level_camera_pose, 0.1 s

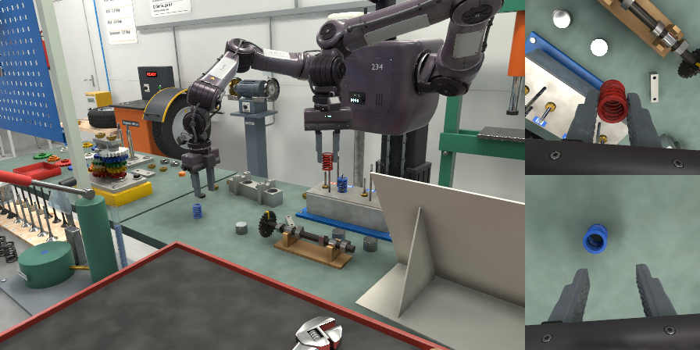R -196 411 1092, 1 100 0, 62 0 79, 45. L 148 277 926, 0 100 -1, -100 0 8, 27. Base. Camera 1360, -2 32 95, 100 5 0
R451603523501600500562500579045 L537569481500600499400500508027 B500500500

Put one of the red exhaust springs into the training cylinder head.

R445605523500600499562500579045 L538569494501600499403501476001
